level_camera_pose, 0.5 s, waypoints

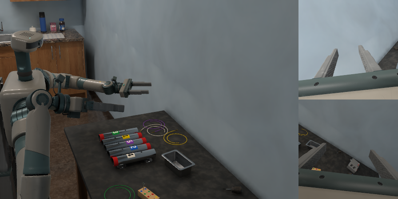R -126 510 1075, 84 29 46, 54 -37 -76, 128. L 8 735 1844, 95 -13 -28, -22 33 -92, 60. Base. Camera 1085, 1 40 92, 100 -2 0
R468627519584529546554463424128 L502684711595487472478533408060 B500500500

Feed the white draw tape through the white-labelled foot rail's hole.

L502697721598522500502494400060
